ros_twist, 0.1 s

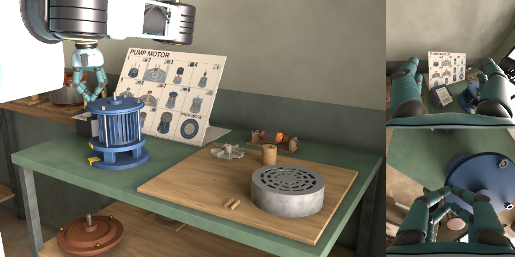R 365 70 191, 1 0 -100, 59 -81 0, 0, tips 19 -6 130, 19 8 130, -19 6 130, -19 -5 130. L 411 367 404, 80 -60 -7, -55 -77 31, 112, tips 19 66 131, 19 -66 131, -19 -66 131, -19 66 131. Base. Camera -441 -784 472, 80 51 -32, 54 -84 -1

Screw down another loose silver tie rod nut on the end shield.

right_twist: {linear: {x: 0.000, y: 0.039, z: 0.000}, angular: {x: -0.01, y: 0.01, z: -2.16}}
right_gripper: {position: 0.000}
right_thumb: {thumb_x: 0.001, thumb_y: 0.018, thumb_z: -0.009}
right_index: {index_x: 0.000, index_y: -0.011, index_z: -0.005}
right_middle: {middle_x: 0.000, middle_y: -0.015, middle_z: -0.010}
right_ring: {ring_x: 0.000, ring_y: 0.011, ring_z: -0.010}
left_twist: {linear: {x: 0.000, y: 0.000, z: 0.000}, angular: {x: 0.00, y: 0.00, z: 0.00}}
left_gripper: {position: 0.112}
left_thumb: {thumb_x: 0.000, thumb_y: 0.000, thumb_z: 0.000}
left_index: {index_x: 0.000, index_y: 0.000, index_z: 0.000}
left_middle: {middle_x: 0.000, middle_y: 0.000, middle_z: 0.000}
left_ring: {ring_x: 0.000, ring_y: 0.000, ring_z: 0.000}
cmd_vel: {linear: {x: 0.000, y: 0.000}, angular: {z: 0.00}}
